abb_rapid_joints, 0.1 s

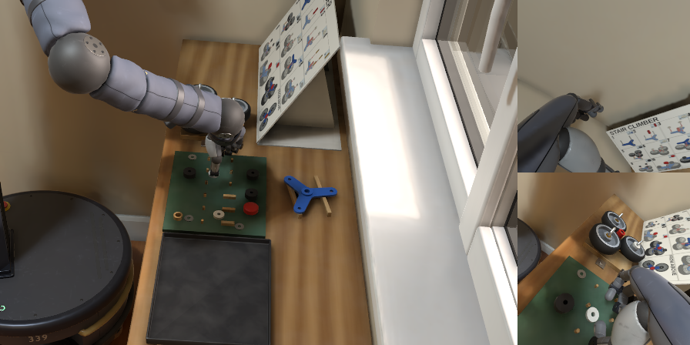R joints 27 67 -61 85 115 -46 -87, 411 -357 795, 0 1 -100, 26 97 1, 18, tips 17 23 107, 17 70 108, 6 43 74, -10 41 66, -21 39 60. L joints 87 -7 -36 71 26 -115 41, 610 -23 1313, 0 0 -100, -100 0 0, 96, tips 15 12 123, 21 -106 124, 4 -106 125, -13 -107 122, -28 -104 102. Torso joints 782. Camera 111 -1605 1815, 24 74 -63, 97 -24 8
T_ROB_R: MoveAbsJ [27.5,67.2,-61.4,84.7,115.0,-46.2,-86.7], vmax, fine, tool0;
T_ROB_R: g_MoveTo 18.2;
T_ROB_R: Set_thumb [17.2,23.4,106.7];
T_ROB_R: Set_index [16.9,70.0,108.0];
T_ROB_R: Set_middle [6.3,43.2,73.7];
T_ROB_R: Set_ring [-10.0,40.5,66.0];
T_ROB_R: Set_little [-21.0,39.2,59.7];
T_ROB_L: MoveAbsJ [87.1,-6.6,-36.4,71.4,26.0,-115.1,41.1], vmax, fine, tool0;
T_ROB_L: g_MoveTo 96.0;
T_ROB_L: Set_thumb [15.0,12.0,123.1];
T_ROB_L: Set_index [21.1,-105.7,124.2];
T_ROB_L: Set_middle [4.0,-106.2,125.3];
T_ROB_L: Set_ring [-12.5,-106.9,121.5];
T_ROB_L: Set_little [-28.1,-104.4,102.2];
Set_torso [781.9];

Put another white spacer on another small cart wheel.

T_ROB_R: MoveAbsJ [27.3,66.6,-61.4,83.9,114.9,-46.1,-87.0], vmax, fine, tool0;
T_ROB_R: Set_index [16.9,70.1,107.9];
T_ROB_R: Set_middle [6.3,43.2,73.8];
T_ROB_R: Set_ring [-10.0,40.6,66.2];
T_ROB_R: Set_little [-21.2,39.4,58.9];
T_ROB_L: MoveAbsJ [87.2,-6.6,-36.5,71.3,26.0,-115.1,41.1], vmax, fine, tool0;
